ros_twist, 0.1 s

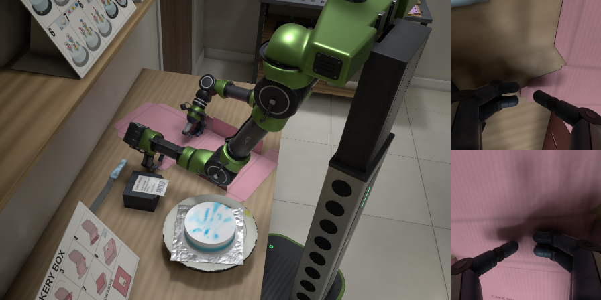R 569 -49 4, 0 19 -98, -1 -98 -19, 20, tips 0 -19 129, 12 18 130, -12 18 130. L 567 180 21, 0 -10 -99, -1 -99 10, 19, tips 0 19 130, 12 -18 130, -12 -17 130. Base. Camera -281 1068 1221, 38 -63 -68, -83 -56 5

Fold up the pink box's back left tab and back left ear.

right_twist: {linear: {x: 0.000, y: 0.000, z: 0.000}, angular: {x: 0.00, y: 0.00, z: 0.00}}
right_gripper: {position: 0.027}
right_thumb: {thumb_x: 0.000, thumb_y: 0.000, thumb_z: 0.000}
right_index: {index_x: 0.000, index_y: 0.000, index_z: 0.000}
right_middle: {middle_x: 0.000, middle_y: 0.000, middle_z: 0.000}
left_twist: {linear: {x: 0.000, y: 0.000, z: 0.000}, angular: {x: 0.00, y: 0.00, z: 0.00}}
left_gripper: {position: 0.019}
left_thumb: {thumb_x: 0.000, thumb_y: 0.000, thumb_z: 0.000}
left_index: {index_x: 0.000, index_y: 0.000, index_z: 0.000}
left_middle: {middle_x: 0.000, middle_y: 0.000, middle_z: 0.000}
cmd_vel: {linear: {x: 0.000, y: 0.000}, angular: {z: 0.00}}
